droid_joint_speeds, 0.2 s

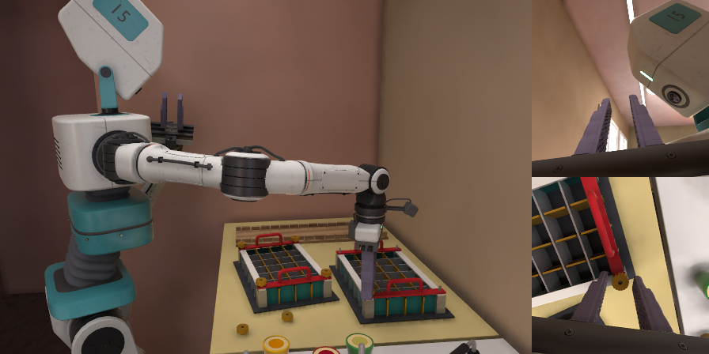R joints 87 65 -97 66 -87 81 53, 497 -527 895, 0 0 -100, -78 -62 0, 40. L joints 13 11 -31 139 -49 33 -52, 233 -27 1330, -14 -65 74, -92 36 14, 30. Torso joints 384. Base. Camera -130 -1145 1347, 50 84 -21, 86 -51 -3

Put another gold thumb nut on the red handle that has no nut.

[0.13, 0.05, 0.05, 0.08, -0.03, 0.17, -0.01, 0.69, 0.00, 0.00, 0.00, 0.00, 0.00, 0.00, 0.00, 0.76, 0.000, 0.000, 0.000, 0.00]
